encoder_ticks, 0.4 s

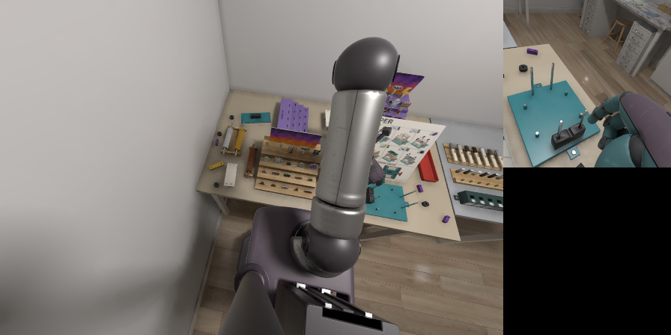R joints -6 51 -28 112 143 -35 -13, 398 -257 162, 24 -29 -93, -78 -63 0, 54, tips 15 0 124, 15 94 125, 6 43 74, -10 40 66, -21 39 60. Torso joints 867. Base. Camera 3 166 881, 42 8 -90, 19 -98 0
1980,2627,1731,3320,3676,1649,1905,54,15,0,124,15,94,125,6,43,74,-10,40,66,-21,39,60,867,0,0,2048

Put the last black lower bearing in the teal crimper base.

2124,2731,1899,3159,3734,1467,2054,54,15,0,124,15,95,125,6,43,73,-10,40,66,-21,39,60,867,0,0,2048
